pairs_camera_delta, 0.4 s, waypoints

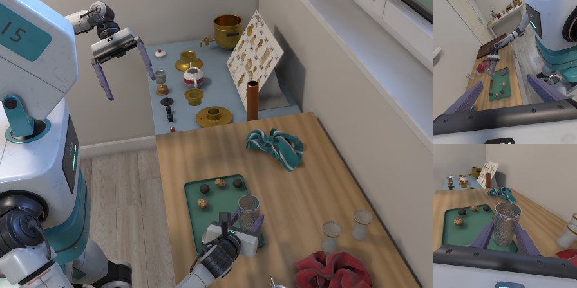R 92 204 1266, 36 -26 90, 93 21 -31, 57. L -251 -171 1323, 40 89 -24, -90 42 8, 128. Base. Camera 1053, -4 -77 -64

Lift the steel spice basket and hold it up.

R: position x=-1 y=-21 z=-18 rotation rx=+0.1 ry=+0.0 rz=+0.0 grip=-8 | L: position x=+0 y=+0 z=+0 | base forward=+0 left=+0 turn_left=+0.0
